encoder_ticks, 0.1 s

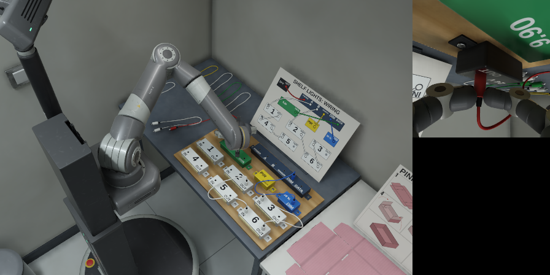R joints -35 70 -67 124 83 117 92, 609 -5 884, 55 54 -64, -71 70 -2, 6, tips 0 -17 158, 30 94 176, 0 12 161, -30 95 177. Torso joints 752. Base. Camera -218 -824 2187, 40 51 -76, 78 -62 0
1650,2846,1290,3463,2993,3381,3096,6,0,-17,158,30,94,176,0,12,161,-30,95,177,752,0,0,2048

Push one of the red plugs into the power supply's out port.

1648,2856,1289,3461,2994,3386,3096,0,0,-9,154,30,94,176,0,-1,153,-30,95,177,753,0,0,2048
